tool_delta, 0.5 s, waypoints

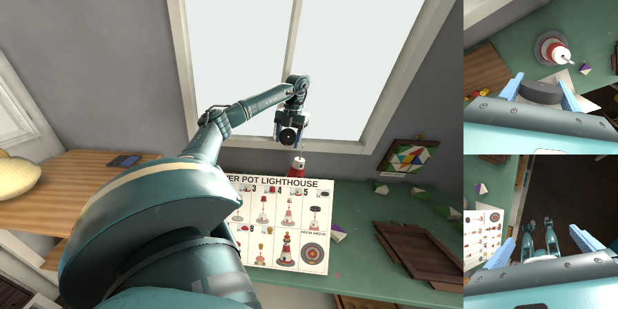R 383 140 -29, 0 100 0, 42 0 -91, 110. L 219 275 550, 3 100 2, 72 -1 -70, 67. Base. Head 65 31. Camera 582, 0 52 85, 100 0 0

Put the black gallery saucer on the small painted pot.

R500500500 L496494491503495400495 B500500500
